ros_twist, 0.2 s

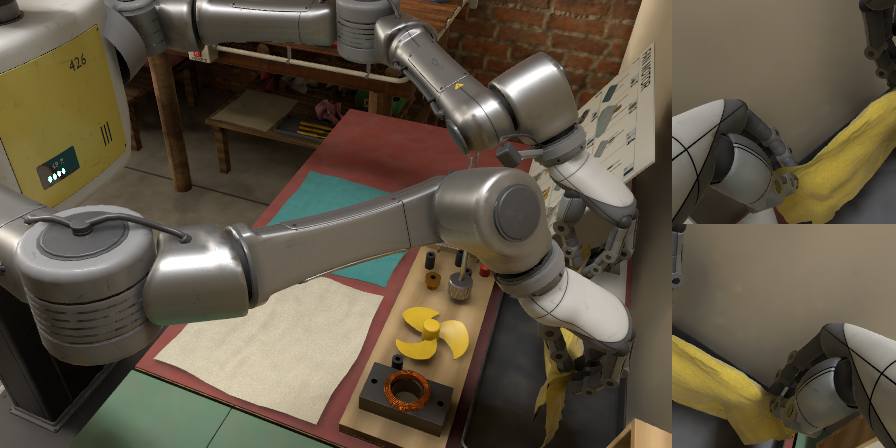R 867 -83 150, 4 5 -100, 100 3 4, 0, tips 18 46 132, 25 61 135, 6 61 135, -11 56 131. L 862 92 152, 3 -5 -100, -99 14 -4, 0, tips 18 -46 132, 25 -61 135, 7 -63 134, -11 -58 131. Base. Camera 786 -561 677, -30 72 -63, 92 39 1

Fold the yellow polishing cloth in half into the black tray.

right_twist: {linear: {x: -0.062, y: -0.002, z: 0.017}, angular: {x: 0.00, y: 0.00, z: 0.00}}
right_gripper: {position: 0.000}
right_thumb: {thumb_x: 0.000, thumb_y: 0.000, thumb_z: 0.000}
right_index: {index_x: 0.000, index_y: 0.000, index_z: 0.000}
right_middle: {middle_x: 0.000, middle_y: 0.000, middle_z: 0.000}
right_ring: {ring_x: 0.000, ring_y: 0.000, ring_z: 0.000}
left_twist: {linear: {x: -0.062, y: 0.001, z: 0.013}, angular: {x: 0.00, y: 0.00, z: 0.00}}
left_gripper: {position: 0.000}
left_thumb: {thumb_x: 0.000, thumb_y: 0.000, thumb_z: 0.000}
left_index: {index_x: 0.000, index_y: 0.000, index_z: 0.000}
left_middle: {middle_x: 0.000, middle_y: 0.000, middle_z: 0.000}
left_ring: {ring_x: 0.000, ring_y: 0.000, ring_z: 0.000}
cmd_vel: {linear: {x: 0.000, y: 0.000}, angular: {z: 0.00}}
